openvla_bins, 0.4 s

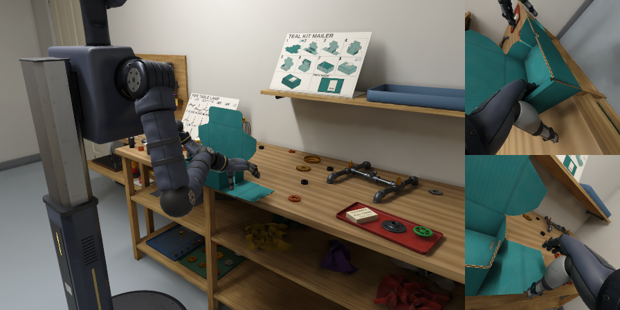R 42 102 1326, 31 79 54, 84 -49 24, 94, tips 15 -8 124, 21 101 125, 4 102 125, -13 102 122, -28 101 104. L -166 59 1597, 10 81 58, -84 -25 48, 96, tips 15 8 124, 21 -107 124, 4 -101 126, -13 -102 122, -28 -100 105. Base. Camera 1381, -1 -94 -33

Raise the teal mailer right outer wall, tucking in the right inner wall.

129 129 129 128 128 128 250 128 128 128 128 128 128 128 128 128 128 128 128 128 128 128 128 128 128 128 128 128 214 128 128 128 127 131 129 128 128 127 128 128 128 128 128 128 128 128 128
